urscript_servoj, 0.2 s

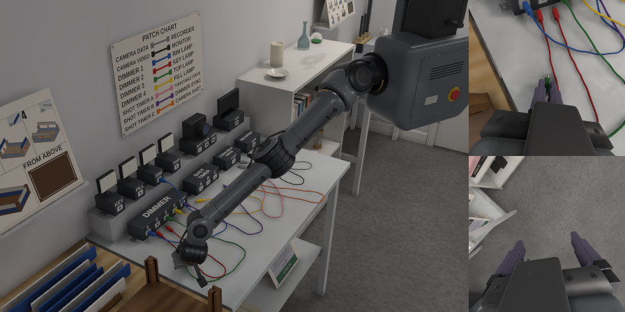R joints 83 69 -102 88 -71 -2 109, 449 -490 176, 0 0 -100, 0 -100 0, 94. L joints -27 60 -3 22 -36 55 23, 118 783 22, 64 -9 -77, -14 -99 0, 11. Torso joints 538. Base. Camera -1008 1194 1126, 76 -40 -51, -47 -88 0
servoj([1.4488, 1.2078, -1.7867, 1.5389, -1.2397, -0.0328, 1.9019]) # right
rq_move(0) # right
servoj([-0.4730, 1.0499, -0.0471, 0.3920, -0.6311, 0.9563, 0.4069]) # left
rq_move(226) # left
set_torso([0.538])
set_base([0.000, 0.000, 0.0000])

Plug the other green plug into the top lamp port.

servoj([1.4496, 1.2076, -1.7864, 1.5388, -1.2406, -0.0325, 1.9020]) # right
servoj([-0.5837, 1.0532, 0.2483, 0.4539, -0.8719, 0.8281, 0.2154]) # left
rq_move(255) # left
set_base([0.000, 0.000, -0.0002])
